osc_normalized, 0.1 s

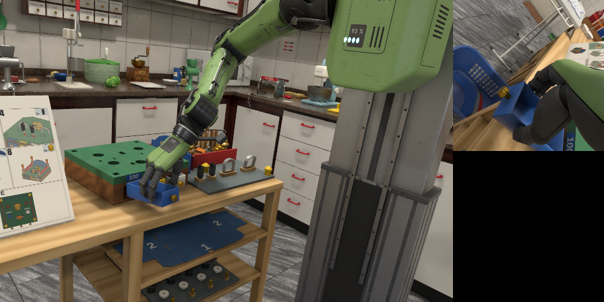R 278 -369 866, 0 -20 -98, 99 14 -3, 52, tips 15 14 125, 24 81 125, 6 81 125, -10 43 56. Base. Camera 777 290 1225, -71 -65 -28, -69 71 12

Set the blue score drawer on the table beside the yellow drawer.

[-0.008, 0.002, -0.023, 0.006, -0.004, 0.034, 0.23, 0.000, 0.000, 0.000, 0.000, 0.000, 0.000, 0.000, 0.000, 0.000, 0.000, 0.000, 0.000, 0.000, 0.000, 0.000]
